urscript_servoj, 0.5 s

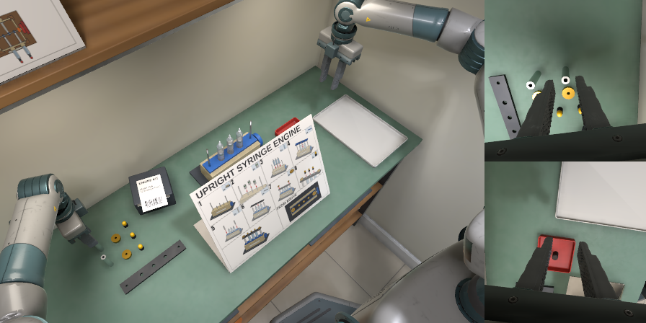R joints 108 38 -110 74 -74 86 -68, 719 -323 220, 0 0 -100, -98 -18 0, 38. L joints 101 60 -113 77 -81 78 -64, 641 540 102, 0 0 -100, 98 19 0, 32. Torso joints 681. Base. Camera 138 333 977, 49 -27 -83, -49 -87 0
servoj([1.8863, 0.6643, -1.9181, 1.2830, -1.2907, 1.4951, -1.1898]) # right
rq_move(179) # right
servoj([1.7613, 1.0429, -1.9738, 1.3404, -1.4177, 1.3607, -1.1212]) # left
rq_move(191) # left
set_torso([0.681])
set_base([0.000, 0.000, 0.0000])

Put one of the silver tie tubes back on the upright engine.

servoj([1.7502, 1.0419, -1.9752, 1.3435, -1.4257, 1.3481, -1.1154]) # left
set_base([0.000, 0.000, 0.0001])
